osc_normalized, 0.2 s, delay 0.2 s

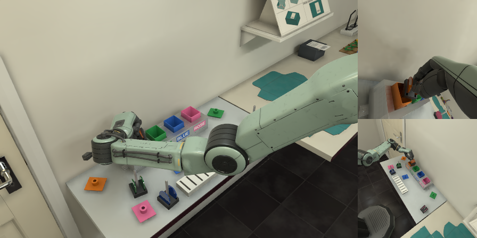R 740 127 139, 14 -54 -83, 68 -56 48, 0, tips 21 49 148, 31 65 150, 7 57 147, -14 50 73. Base. Camera 34 570 843, 57 -54 -62, -71 -70 -4

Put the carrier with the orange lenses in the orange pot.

[0.000, 0.010, -0.011, -0.038, -0.006, -0.006, 1.00, 0.000, 0.000, 0.000, 0.000, 0.000, 0.000, 0.000, 0.000, 0.000, 0.000, 0.000, 0.000, 0.000, 0.000, 0.000]
